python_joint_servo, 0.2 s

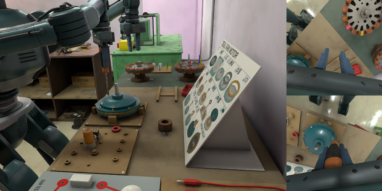R joints 98 -3 -80 93 -81 99 -115, 333 105 187, 0 0 -100, -54 84 0, 29. L joints 98 70 -80 108 98 -106 -16, 407 349 197, 0 0 -100, 82 58 0, 30. Torso joints 334. Base. Camera 616 -746 386, -15 92 -36, 99 14 -5
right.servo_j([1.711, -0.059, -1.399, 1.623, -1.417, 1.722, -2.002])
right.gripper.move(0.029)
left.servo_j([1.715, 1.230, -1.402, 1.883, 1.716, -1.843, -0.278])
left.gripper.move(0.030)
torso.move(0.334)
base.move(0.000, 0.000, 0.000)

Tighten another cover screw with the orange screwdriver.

right.servo_j([1.713, -0.058, -1.406, 1.625, -1.415, 1.715, -1.896])
right.gripper.move(0.000)
left.servo_j([1.715, 1.230, -1.402, 1.882, 1.716, -1.843, -0.279])
